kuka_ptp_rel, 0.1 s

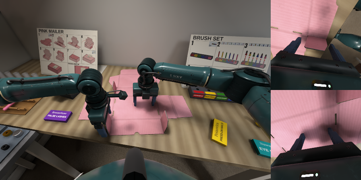R joints 82 20 -90 87 -98 87 -114, 481 -47 795, 1 0 -100, 2 -100 0, 79. L joints 82 41 -88 123 84 -89 -8, 358 117 821, 0 -3 -100, -100 -2 0, 96. Torso joints 284. Base. Head 0 42. Camera 111 -1 1219, 74 0 -67, -1 -100 0

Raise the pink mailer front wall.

R: GRIP(79.6)
